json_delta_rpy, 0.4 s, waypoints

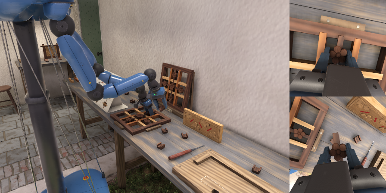R 593 -216 180, 35 0 -94, 75 -59 28, 42. L 599 23 32, 35 10 -93, 26 -97 -1, 42. Base. Camera 102 -1336 714, 30 88 -36, 95 -33 -1

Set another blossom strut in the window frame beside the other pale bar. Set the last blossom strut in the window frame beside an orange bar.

{"right": {"position": {"x": -0.1, "y": 0.1, "z": 0.2}, "grip": 0.35}, "left": {"position": {"x": 0.8, "y": 1.1, "z": -9.2}, "rotation": {"roll": -0.3, "pitch": 1.3, "yaw": 0.0}, "grip": 0.35}, "base": {"forward": 0.0, "left": 0.1, "turn_left": 0.0}}
